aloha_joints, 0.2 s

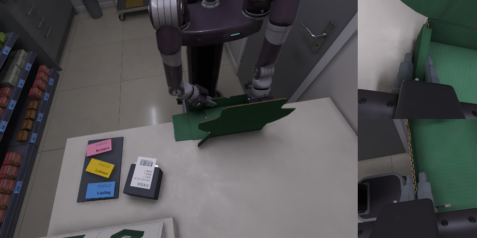R joints 8 52 22 105 -97 -46 -1, 389 -76 905, 2 72 -70, 100 0 3, 7. L joints -13 39 40 92 17 -21 -4, 499 109 885, 49 -1 -87, 0 -100 1, 18. Torso joints 800. Base. Camera 852 -238 1605, -50 -1 -87, 13 99 -9
[-0.232, 0.688, 0.695, 1.608, 0.300, -0.370, -0.069, 0.19, 0.144, 0.907, 0.391, 1.825, -1.698, -0.803, -0.020, 0.08, 0.800, 0.000, 0.000, 0.000]

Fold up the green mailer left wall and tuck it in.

[-0.229, 0.718, 0.719, 1.584, 0.270, -0.427, -0.046, 0.19, 0.141, 0.907, 0.383, 1.825, -1.714, -0.799, 0.001, 0.00, 0.799, 0.000, 0.000, 0.000]
